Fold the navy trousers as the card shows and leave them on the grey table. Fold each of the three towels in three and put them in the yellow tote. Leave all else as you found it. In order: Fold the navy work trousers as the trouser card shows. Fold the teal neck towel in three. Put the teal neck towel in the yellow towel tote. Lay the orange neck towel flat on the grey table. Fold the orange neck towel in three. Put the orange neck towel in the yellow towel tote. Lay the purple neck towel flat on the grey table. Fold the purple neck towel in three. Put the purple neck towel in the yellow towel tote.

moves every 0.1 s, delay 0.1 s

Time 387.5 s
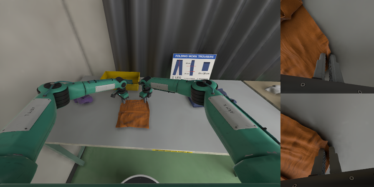C542 R516656396500600500571500570003e577572331 L466657393500600500429499570003e409572326 E500542

R498504497500500500495 L501504497
R498504496 L502504496
R498503496
hold
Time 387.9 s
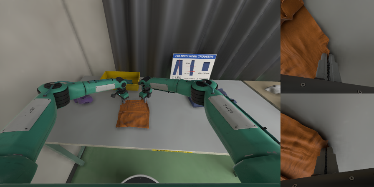C542 R516656395501600501571499570002e577572331 L467657393499600500429499570003e409572326 E500542

hold
R498503497499499501500 L502503497
hold
hold
hold
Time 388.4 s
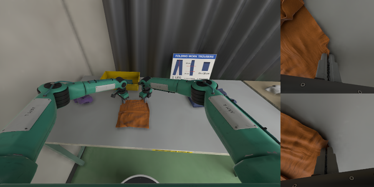C542 R516656395500600501571499571002e577572331 L467657393499600500429499570003e409572326 E500542

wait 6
R498502496499499501500 L501502496500501499500
R498501496499498501500 L501501496500502499500
R498499496499498500500 L501499496499502500500
R499497496499497500500 L501497496499503500500
R500495496500496500500 L501495496500503500500
